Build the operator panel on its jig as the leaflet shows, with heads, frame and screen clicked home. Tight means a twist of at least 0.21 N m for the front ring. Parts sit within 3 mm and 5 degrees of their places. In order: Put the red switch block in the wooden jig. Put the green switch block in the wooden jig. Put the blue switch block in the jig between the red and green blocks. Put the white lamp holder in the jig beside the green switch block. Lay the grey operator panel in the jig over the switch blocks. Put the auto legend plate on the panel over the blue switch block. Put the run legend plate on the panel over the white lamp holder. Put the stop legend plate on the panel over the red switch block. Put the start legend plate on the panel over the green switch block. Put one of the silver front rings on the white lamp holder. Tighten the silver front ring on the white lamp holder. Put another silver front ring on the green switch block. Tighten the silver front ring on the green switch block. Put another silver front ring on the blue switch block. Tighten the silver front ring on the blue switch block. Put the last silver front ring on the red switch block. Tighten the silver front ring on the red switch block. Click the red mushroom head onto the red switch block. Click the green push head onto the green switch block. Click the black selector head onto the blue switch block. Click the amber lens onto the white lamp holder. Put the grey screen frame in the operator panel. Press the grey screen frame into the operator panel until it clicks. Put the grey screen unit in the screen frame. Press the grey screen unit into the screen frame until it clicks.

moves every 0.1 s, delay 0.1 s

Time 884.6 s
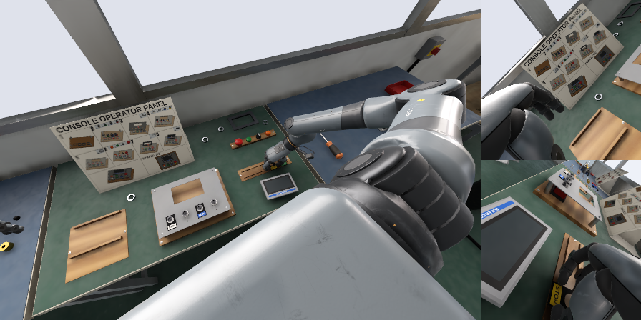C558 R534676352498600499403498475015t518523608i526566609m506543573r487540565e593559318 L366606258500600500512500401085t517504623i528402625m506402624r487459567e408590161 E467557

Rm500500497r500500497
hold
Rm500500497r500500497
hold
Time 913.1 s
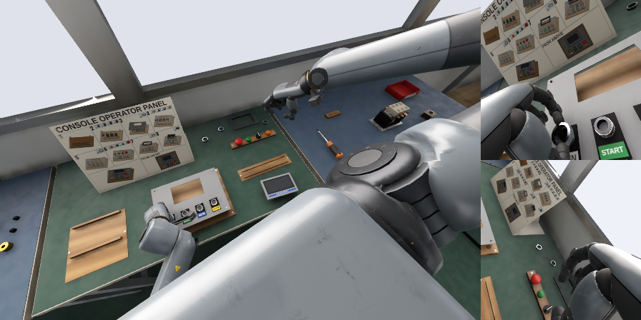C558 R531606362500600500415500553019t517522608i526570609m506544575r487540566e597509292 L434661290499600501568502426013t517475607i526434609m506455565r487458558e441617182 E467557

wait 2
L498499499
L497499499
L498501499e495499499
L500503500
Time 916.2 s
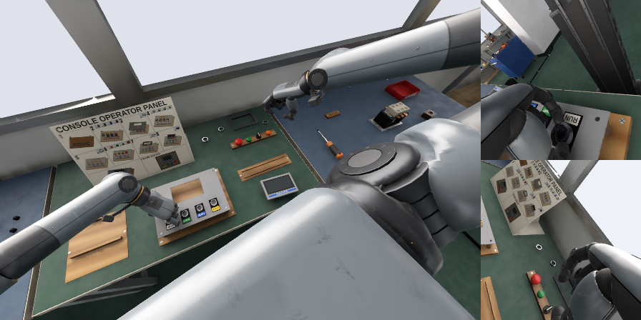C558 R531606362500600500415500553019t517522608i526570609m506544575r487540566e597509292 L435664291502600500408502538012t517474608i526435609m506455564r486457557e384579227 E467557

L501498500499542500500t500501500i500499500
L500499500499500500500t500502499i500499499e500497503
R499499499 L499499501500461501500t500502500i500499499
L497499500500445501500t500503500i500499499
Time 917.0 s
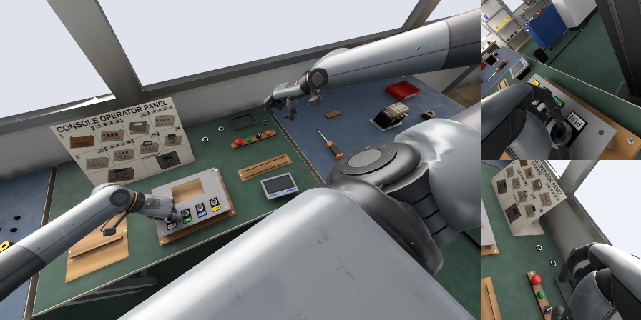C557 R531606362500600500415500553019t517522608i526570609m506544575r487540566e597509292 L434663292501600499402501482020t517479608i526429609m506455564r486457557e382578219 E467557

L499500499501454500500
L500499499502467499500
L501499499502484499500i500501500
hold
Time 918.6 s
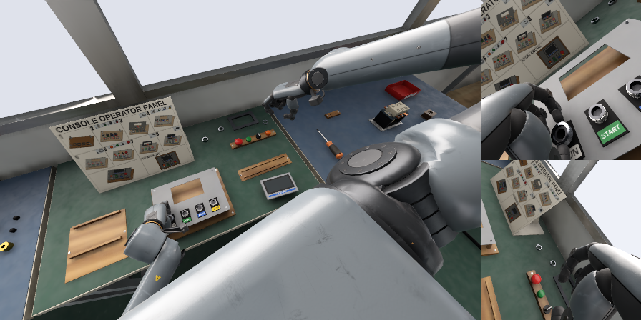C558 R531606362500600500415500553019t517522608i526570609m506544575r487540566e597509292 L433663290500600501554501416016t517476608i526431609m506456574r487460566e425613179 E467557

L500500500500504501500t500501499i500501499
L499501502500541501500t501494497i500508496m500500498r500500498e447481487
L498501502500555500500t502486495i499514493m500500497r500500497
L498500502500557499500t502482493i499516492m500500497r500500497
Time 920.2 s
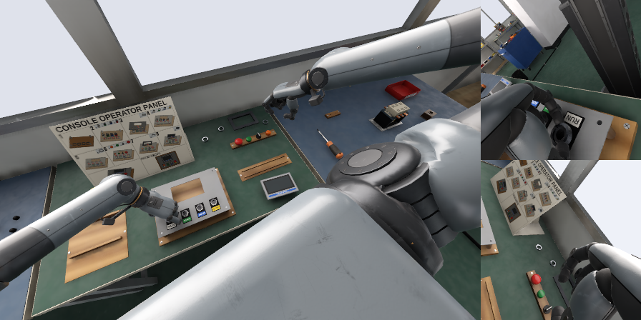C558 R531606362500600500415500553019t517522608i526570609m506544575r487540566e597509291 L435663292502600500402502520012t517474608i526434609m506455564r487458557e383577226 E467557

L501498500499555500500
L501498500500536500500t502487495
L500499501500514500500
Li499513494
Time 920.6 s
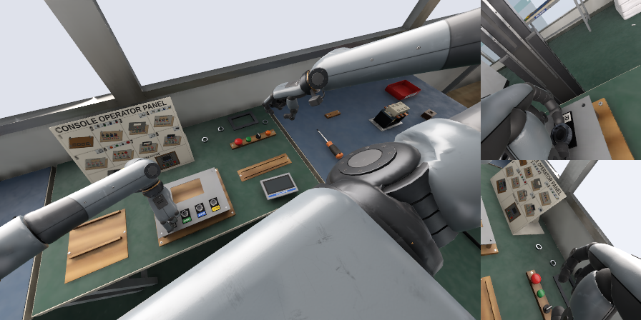C558 R531606362500600500415500553019t517522608i526570609m506544575r487540566e597509291 L435664291502600499441502581012t516473607i526434609m506455564r486458556e389578242 E467557

Lt503488496i499512494
Lt502491496i499510495
L501499501t501496499i500504499
L502499501500498500500t500501500i500499500
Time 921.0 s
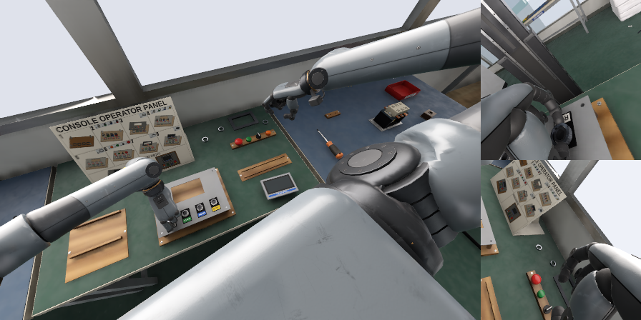C558 R531606362500600500415500553019t517522608i526570609m506544575r487540566e597509292 L436664292502600499442502581012t517473607i526434609m506455564r486458556e390578244 E467557

L501499501500479500500
L500500501500457501500t500502500i500499500
L499500501500445501500t500503500i500498499e482499458
L497501501501443500500t500504501i500497500
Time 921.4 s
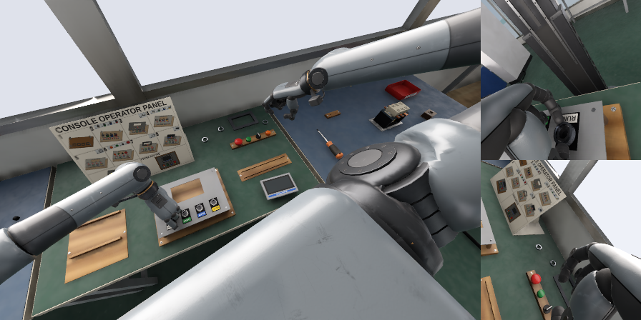C558 R531606362499600500415500553019t517522608i526570609m506544575r487540566e597509291 L436663292501600499413501550015t517475608i526432610m506455564r486458556e386578237 E467557

L497501500501443500500t500502500i500497500m500500501r500500501e484492451
L497501499501443500500m500501503r500501503
L498500499501448500500m500500506r500502506
L499500498501454500500t501500500m500500506r500502506
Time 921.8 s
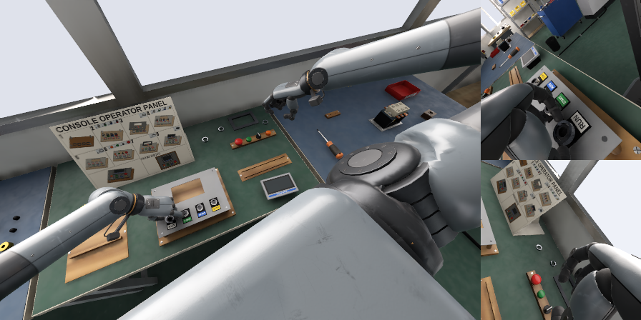C558 R531606362499600500415500553019t517522608i526570609m506544575r487540566e597509292 L434664293501600500405501468019t517478608i526429609m506455566r487458558e380575217 E467557

L499500498501457500500i500501500m500500506r500501506e508515457
L500500498501459500500m500501505r500500504
L501500497502459500500r500500503
L501500498502456501500e544550452
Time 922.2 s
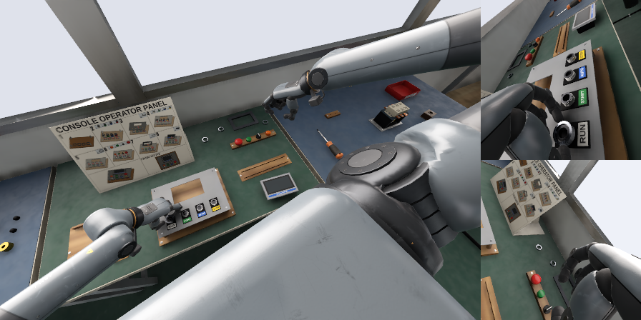C558 R531606362500600500415500553019t517522608i526570609m506544575r487540566e597509292 L434663292501600500443501418019t517478608i526430609m506456574r487460565e383581199 E467557

L500501497501450501500m500500501
L500501497501444502500t500495500i500505500
L499500497501442502500
L500500497500442502500i500505500e581542496
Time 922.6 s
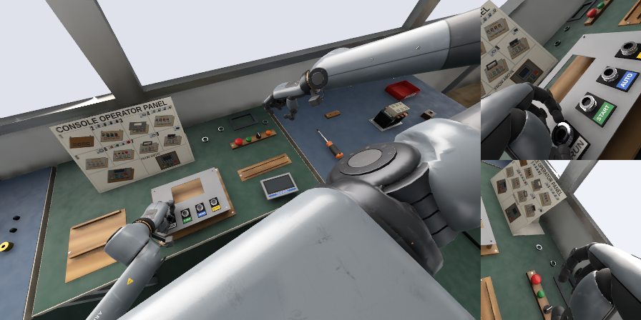C558 R531606362500600500415500553019t517522608i526570609m506544575r487540566e597509292 L433663291501600502516502401015t517476608i526432609m506456575r487460566e406603182 E467557

L501500497500442502500t501499499i500503498
L501500498500464502500t501492497i499509495m500500498r500500498
L500501500500509501500t502485494i499515492m500500497r500500497e489496498
L499501502499543501500t503482493i499516491m500500497r500500497
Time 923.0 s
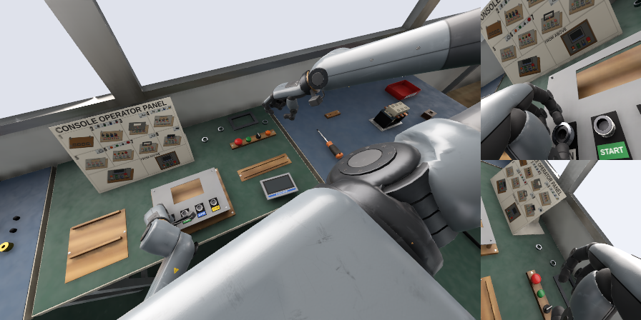C558 R530606362499600500415500553019t517522608i526570609m506544575r487540566e596509291 L433663290499600502569502428012t516474607i526434609m506456574r487460565e435617182 E467557

L498501502500556500500t503482493i498518491m500500497r500500497e427467494
L499501502500558499500t503482493m500500497r500500497
L501501503500558499500m500500497r500500497
L502501503499554499500m500500497r500500497
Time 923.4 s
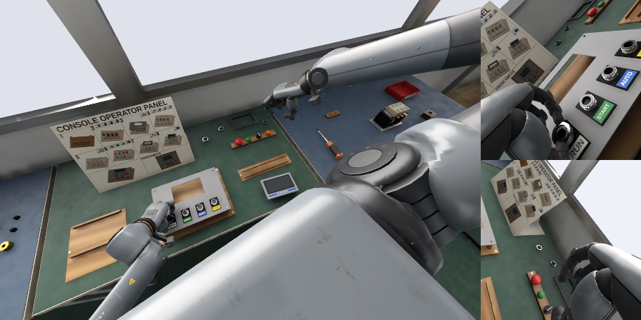C557 R531606362500600500415500553019t517522608i526570609m506544575r487540566e598509292 L434663292499600502494502400012t516474608i526434609m506456570r487460561e408604182 E467557

L501501503499547499500t504483493i499516491m500500497
L500501502500542498500t504484494i499515492m500500497r500499498
L500500502500541498500t503485494i499514493m500500497r500499498
L500500502499541499500t503486494
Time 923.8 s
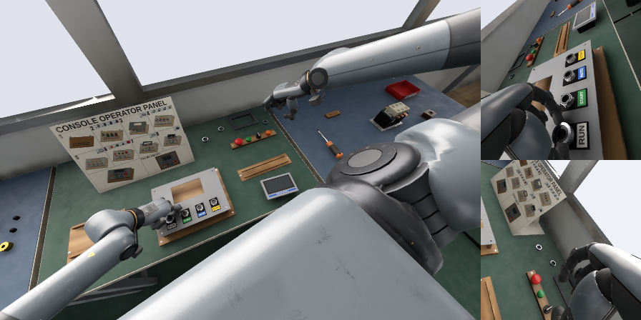C558 R531606362500600500415500553019t517522608i526570609m506544575r487540566e597509292 L434663292501600502431502427012t517474608i526435609m506456566r487459558e384582198 E467557

L501500502499542499500t502487495i499513494m500499498r500499499
L502500501499547499500
R499500500 L502500501499553499500r500499499
L502499500499557499500i499512494
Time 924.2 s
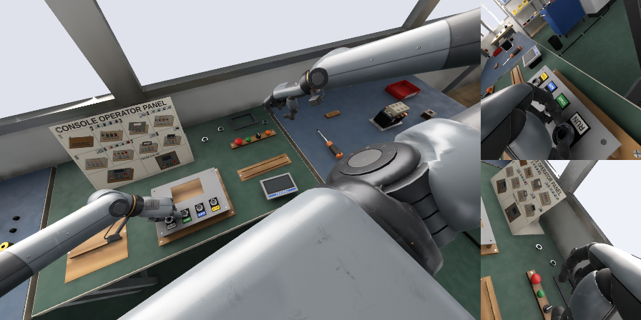C558 R531606362500600500415500553019t517522608i526570609m506544575r487540566e597509291 L435664292501600501403501476013t518474608i526435609m506455564r487458557e379573218 E467557

L502499500499559499500t501490496i499511495
L502499500499558499500t501496498i500505498e520503550
L502499499499555500500t500501500i500500499r500500501
L501499500499520500500t500502500i500499500
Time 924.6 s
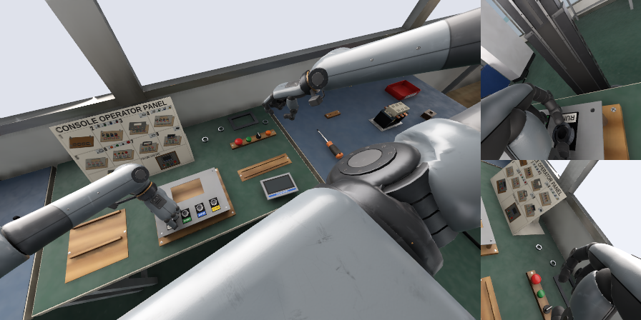C558 R531606362500600500415500553019t517522608i526570609m506544575r487540566e597509291 L436664292502600499424502565013t517474608i526434609m506455563r486458556e386576237 E467557

L500499502499475500500t500502500i500499500
L498500500500450501500t500503500i500498500e482497462
L496500499500443501500t500503500i500497500
L497500500501442500500t500502500
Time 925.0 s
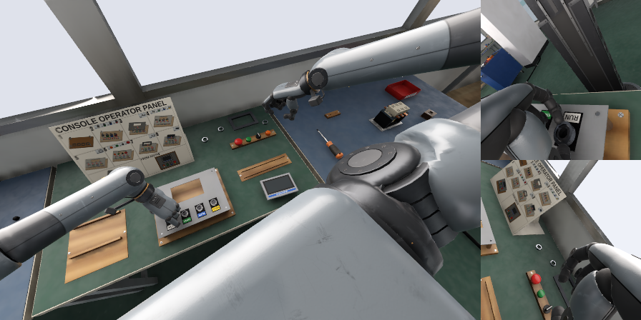C558 R530606362499600500415500553019t517522608i526570609m506544575r487540566e597509291 L435664292501600499409502542016t517476608i526432610m506455563r486458557e384576234 E467557

L498501501501443500500
L499501500501449500500
L499501499501456500500m500500501
L500500498501460500500r500501501
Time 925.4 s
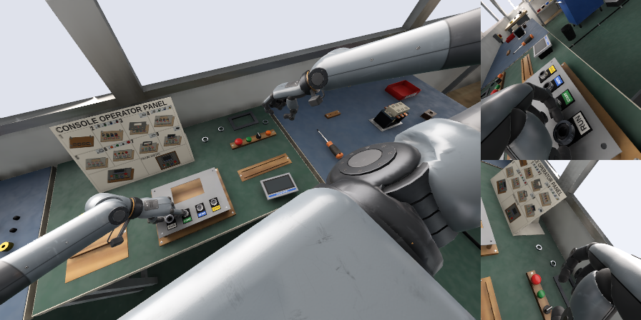C558 R531606362499600500415500553019t517522608i526570609m506544575r487540566e597509292 L434664293501600500411501454020t517478608i526429610m506455563r486458557e379573214 E467557

L501500497501461500500m500501505r500502504
L501500497501461500500m500500506r500501505
L501500498502460501500m500500506r500501506
R501500500 L501501498501454502500i500500499m500500506r500500505e552556453
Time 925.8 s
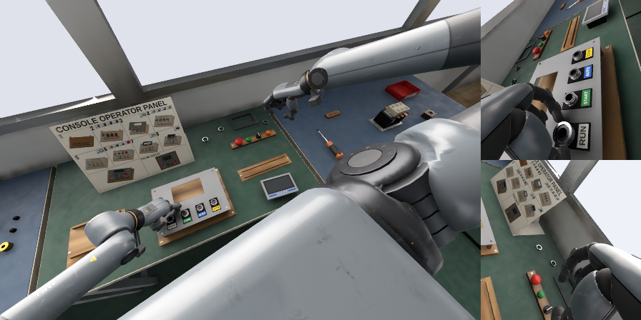C558 R531606362500600500415500553019t517522608i526570609m506544575r487540566e597509292 L434663292502600500451501413019t517478608i526429610m506456569r487459562e383581198 E467557

L501500498501447502500t500497500i500504499m500501505r500500504
L499500497501442502500t500495500i500505500
L499500496501442502500i500505500e578548488
L501500497500442502500t500497500i500503500e575539505
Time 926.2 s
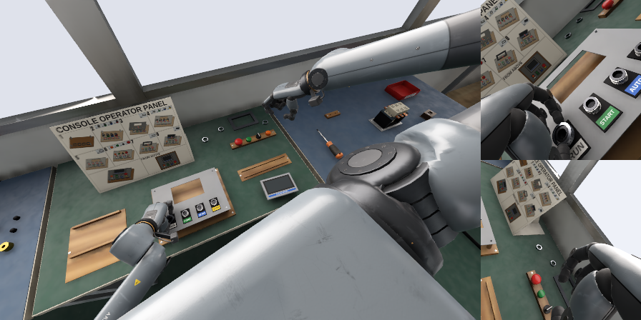C558 R531606362500600500415500553019t517522608i526570609m506544575r487540566e597509292 L433663291501600502528501404014t517475608i526433609m506456575r487459566e409605181 E467557

L501500498500449502500t501496498i500506497m500500499r500500499
L501501500500489502500t502489496i499512494m500500497r500500497
L500501501500533501500t503483493i499517491e461484490
L498501502500553500500m500500497r500500497
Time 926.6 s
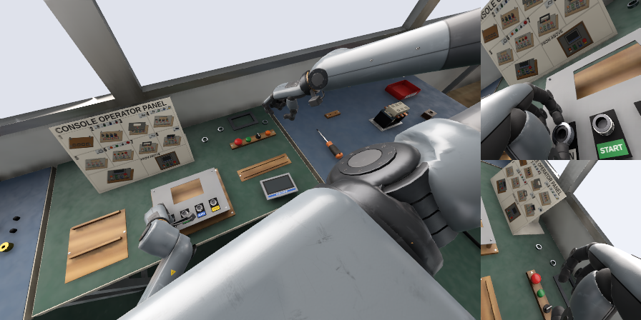C558 R530607362499600500415500553019t517522608i526570609m506544575r487540566e596509291 L432663290499600501562502421012t517474607i526435608m506456573r487459564e430616182 E467557

L499501502500557499500t503481493i499518491m500500497r500500497e426459503
L501501503500557499500t503482493m500500497r500500497
L502501503499556499500m500500497r500500497
L501501503499551499500t503483493i499517491m500500497r500500497
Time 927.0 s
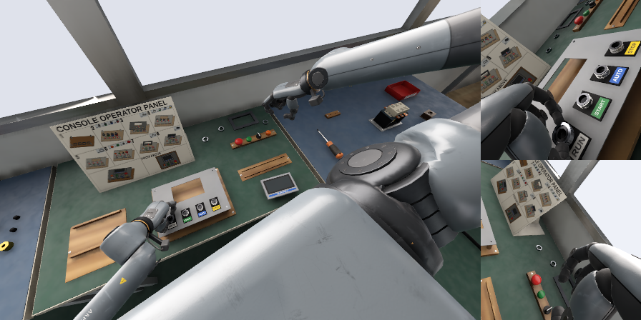C557 R531606362500600500415500553019t517522608i526570609m506544575r487540566e598509292 L434663292500600502482502402012t517474607i526434609m506456569r487459561e401599184 E467557

L501501503500544499500t503484494i499516492m500500497
L500501502500541498500t503485495i499515493m500500497r500499498
L500501502499538499500t502486495i499514493
L500501502499537499500m500499498r500499499
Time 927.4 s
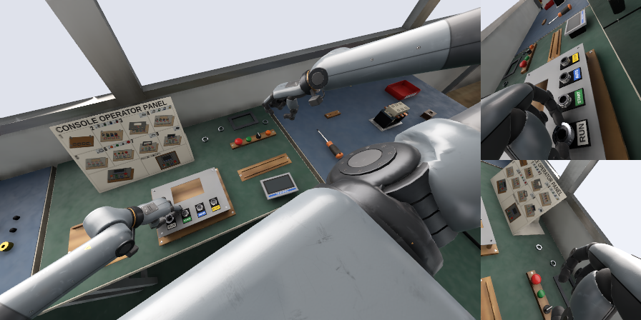C558 R531606362500600500415500553019t517522608i526570609m506544575r487540566e597509292 L434663292501600502425502434012t517474608i526435609m506456565r487459558e380577203 E467557

L501501502499539499500t501487495i499513494r500499499
L502500501499547499500t501488495r500499499
L503500501499555499500i499512494
L503500501499559499500
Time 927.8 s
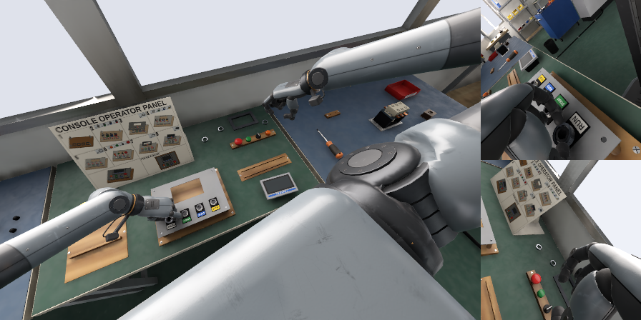C558 R531606362499600500415500553019t517522608i526570609m506544575r487540566e597509292 L435663292501600501400501491012t517474608i526435609m506455564r486457557e378570221 E467557

L502499500499558499500t501492497i499509496e519507549
L502499499499558500500t500498499i500503499
L502499499499553500500t500501500i500499500
L501499500499532500500t500502500
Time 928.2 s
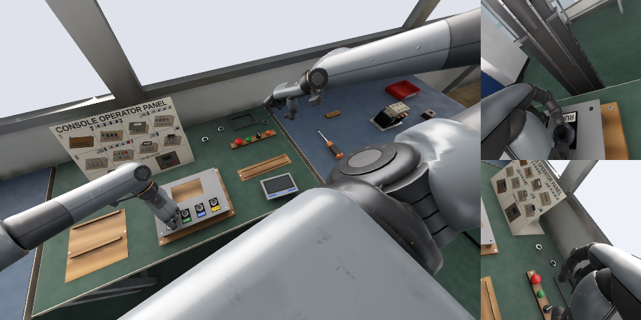C558 R531606362500600500415500553019t517522608i526570609m506544575r487540566e597509291 L436664292502600499428502569013t517474608i526434609m506455564r486457556e386573240 E467557

L501500500499512501500t500503500i500499499e506498512
Lt500503500i500498499
Lt500503500i500497500
L499500500500495500500
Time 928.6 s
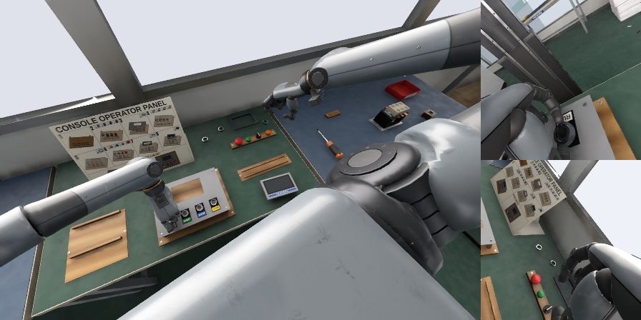C558 R531606362500600500415500553019t517522608i526570609m506544575r487540566e597509292 L436663292501600499442502581017t517477607i526431609m506455564r486457556e389573246 E467557

L500500501500474500500m500500502r500501502
L500501501500454500500m500501506r500501505e483500466
L498501500500445500500m500500506r500502506
L497500500501443500500t500499500m500500506r500502506e481493454
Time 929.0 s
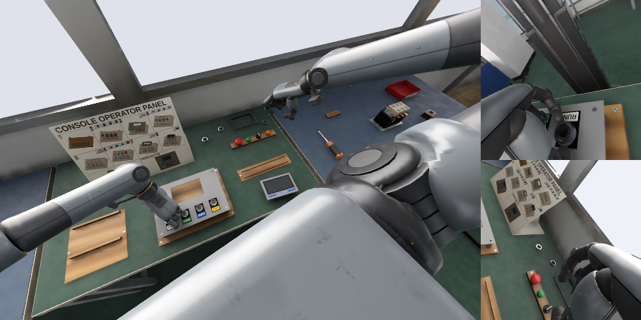C558 R531606362499600500415500553019t517522608i526570609m506544575r487540566e597509291 L436664292501600499417502555019t517479608i526429609m506456566r487458559e385574239 E467557

L497500499501444500500m500500505r500501505
L498500500501445500500m500500504
L499500500501453500500
L499500499501460500500r500500501
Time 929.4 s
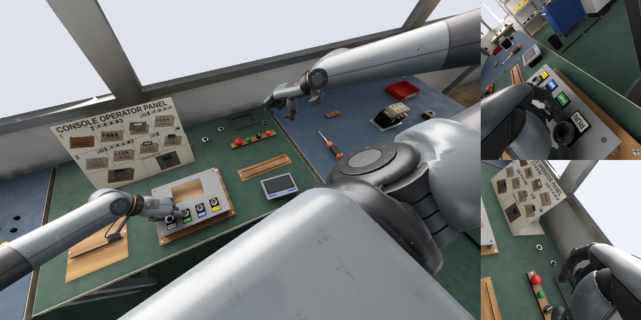C558 R531606362500600500415500553019t517522608i526570609m506544575r487540566e597509292 L435664293501600500403501475019t517478608i526429609m506456573r487460566e379571220 E467557

L499500499501463500500m500500501
L501500498502464500500
L501500497502464500500e520539452
L501500497501464500500
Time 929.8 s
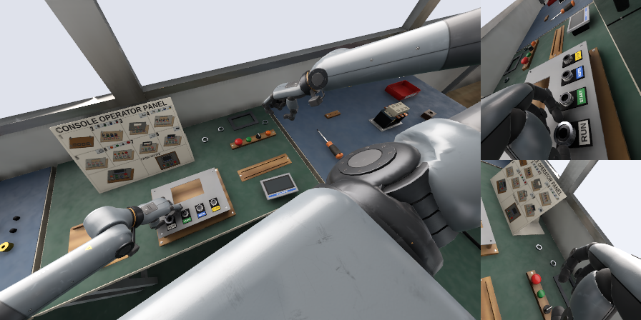C558 R531606362499600500415500553019t517522608i526570609m506544575r487540566e597509292 L434664292501600500437501422018t517478608i526429609m506456575r487460566e379575205 E467557

L501500498501458501500
L500500498501449502500t500499500i500502499
L499500497501443502500t500495500i499505499
L499500497501442502500
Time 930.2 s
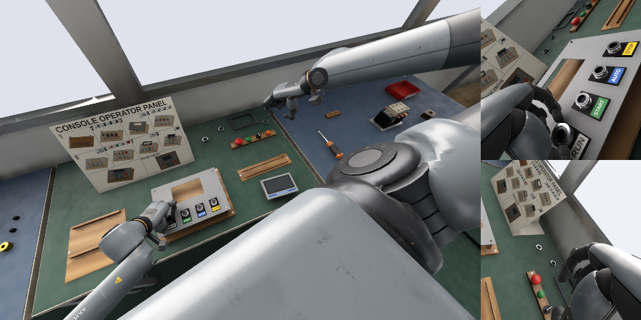C558 R531606362500600500415500553019t517522608i526570609m506544575r487540566e597509292 L434663291501600501490501401018t517477608i526430609m506456575r487460567e396595186 E467557

L500500497501442502500i499504500
L501500497501444502500t501498499i500503499m500500499
L501500499500476502500t502491496i499510495m500500497r500500497
L500501501500522501500t503484493i499516491e473487495
